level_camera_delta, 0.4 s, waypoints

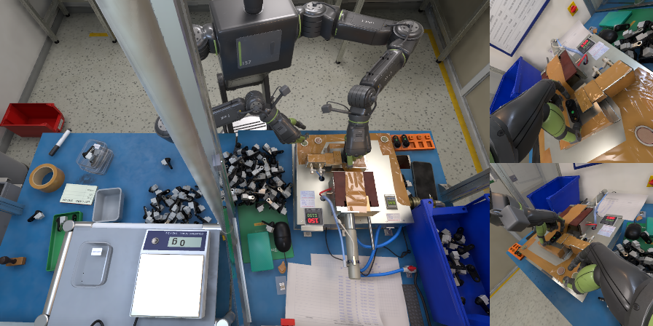R 188 857 511, 68 65 34, 33 14 -93, 6, tips 15 32 125, 15 61 125, 6 44 74, -10 41 66, -22 39 60. L 333 882 421, 10 99 -1, 5 1 100, 37, tips 14 -12 116, 15 -83 117, 6 -44 64, -10 -42 58, -22 -41 52. Base. Camera 1014, -3 91 41, 100 3 0

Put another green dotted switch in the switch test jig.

R500500499500500500499t500500500i500501500m500500500r500500499l500500500 L501505501500500500506t500506503i500500500m500500500r500501500l500500500 B500500500
